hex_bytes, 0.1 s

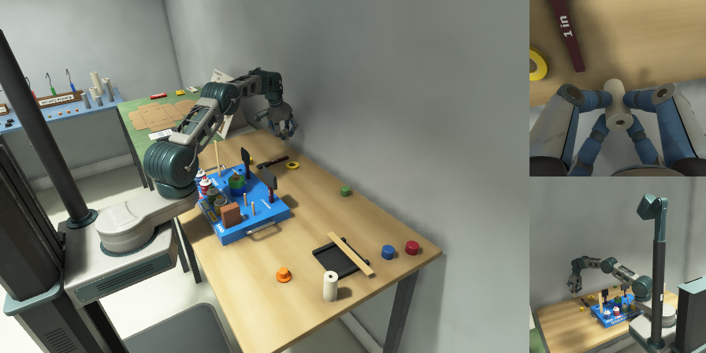R 42 578 1263, 19 95 24, 36 -30 88, 28, tips 0 -23 158, 23 0 157, 0 24 158, -23 0 158. Base. Camera 676, -4 53 85, 100 8 0

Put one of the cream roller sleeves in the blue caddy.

800800800800800800EA980080080080080080080080080080D800800800800800
